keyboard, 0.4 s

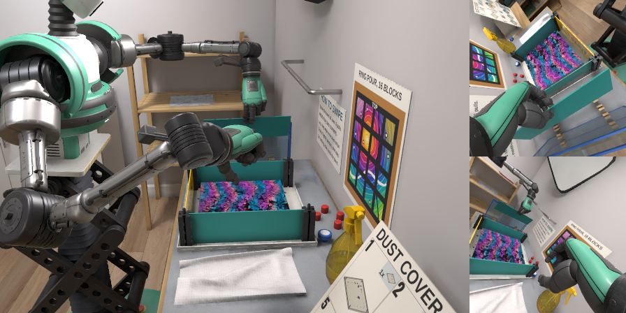R 5 314 685, 22 88 42, 41 -47 78, 17, tips 15 24 124, 16 69 126, 7 44 74, -10 40 66, -21 39 60. L 37 387 1242, -2 94 35, -10 -35 93, 0, tips 16 -43 123, 24 -53 125, 6 -54 125, -10 -42 56, -22 -42 51. Base. Camera 613, -1 39 92, 100 2 0

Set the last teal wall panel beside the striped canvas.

R> x1 L> d29 r3 s50 k3 q18 l4
